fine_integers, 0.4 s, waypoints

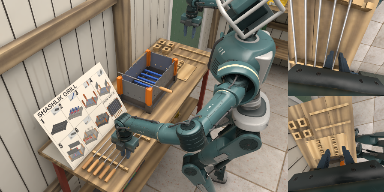R 308 -360 218, 0 0 -100, -97 24 0, 38. L 443 426 24, 1 0 -100, -97 25 0, 17. Base. Camera 161 1125 1041, 20 -72 -67, -96 -28 0
30787,-36016,21813,19299,-24758,-48,3791,44261,42582,2423,-19227,24754,6,1698,0,0,0

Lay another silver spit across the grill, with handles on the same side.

30774,-36016,21812,19296,-24759,-50,3791,44257,42576,1796,-19224,24748,-7,1699,-4,-3,0
